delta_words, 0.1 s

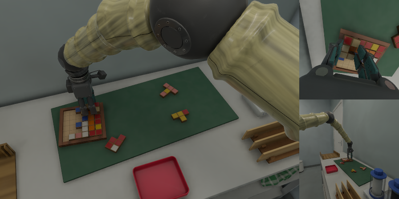R -216 671 527, 0 100 0, 20 0 -98, 43. Camera 735, 1 77 64, 100 -1 0

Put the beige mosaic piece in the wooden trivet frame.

R left 1 down 1 close 3
